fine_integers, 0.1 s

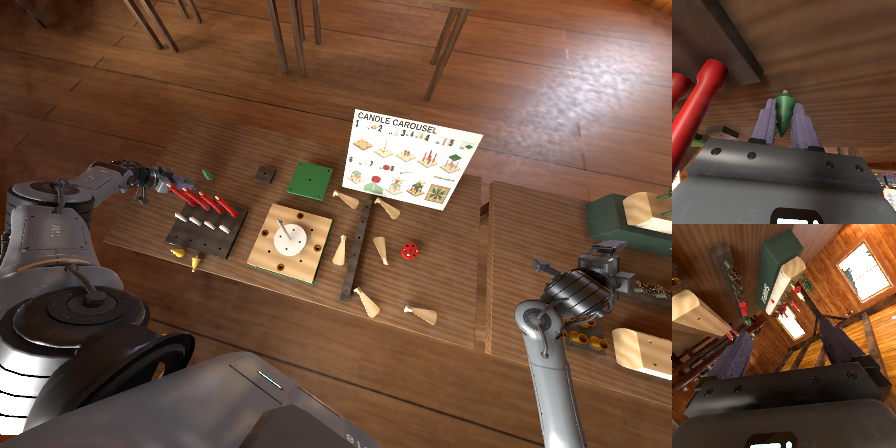R 619 -486 307, 73 -61 -31, 68 56 48, 94. L 323 787 43, 49 -13 -86, 26 97 0, 24. Base. Head 30 69. Camera 208 28 828, 31 18 -93, 50 -87 0
61935,-48602,30652,10862,15440,-1190,9400,32273,78723,4284,3455,25911,-877,2445,0,0,0,5244,12000

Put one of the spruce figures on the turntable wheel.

61933,-48614,30675,10863,15439,-1190,9400,32583,78786,5284,3449,25913,-878,1847,-9,-15,1,5244,12000
